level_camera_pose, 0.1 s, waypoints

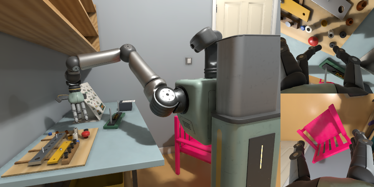R 626 204 1188, 0 100 0, -96 0 -27, 126, tips 0 -75 145, 23 74 147, 0 74 147, -23 74 147. L -351 234 745, 3 100 -5, -52 6 85, 31, tips 0 25 145, 23 -103 129, 0 -23 147, -23 -103 129. Base. Camera 338, -1 15 99, 100 6 0
R657551547500600500404500473126t500500500i500500500m500500500r500500500 L412558436503600495448506585031t500500500i500500500m500500500r500500500 B500500500

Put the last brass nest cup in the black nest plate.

L405566428502600494463506592030t500501500
